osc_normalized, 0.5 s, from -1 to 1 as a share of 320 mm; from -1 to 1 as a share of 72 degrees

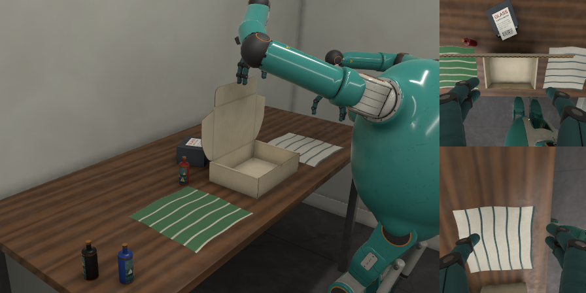R 432 -226 144, -2 0 -100, -99 -14 2, 111, tips 0 -65 146, 12 63 147, -12 63 147. L 463 228 358, 0 1 -100, 12 -99 -1, 111, tips 0 65 146, 12 -63 147, -12 -63 147. Base. Camera -540 1350 704, 67 -65 -38, -69 -73 3

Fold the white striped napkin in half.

[0.125, 0.003, -0.049, 0.000, 0.000, 0.000, -0.27, 0.000, 0.033, 0.001, 0.000, -0.059, 0.000, 0.000, -0.059, 0.000, -0.004, -0.189, -0.197, 0.018, -0.028, 0.345, -0.27, 0.000, -0.034, 0.002, 0.000, 0.057, 0.001, 0.000, 0.057, 0.001, 0.000, 0.000, 0.000]
